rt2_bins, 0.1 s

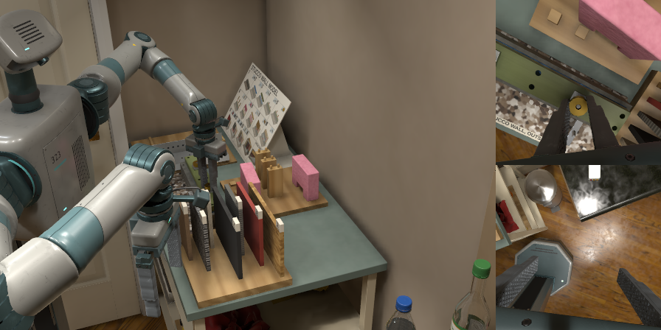R 439 -282 379, 0 0 -100, 0 -100 0, 128. L 313 488 108, 0 0 -100, 91 -41 0, 27. Base. Camera 785 -1100 1146, -18 84 -51, 98 19 -4

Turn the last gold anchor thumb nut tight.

0 128 128 128 128 128 128 0 128 128 128 129 129 86 255 128 128 128
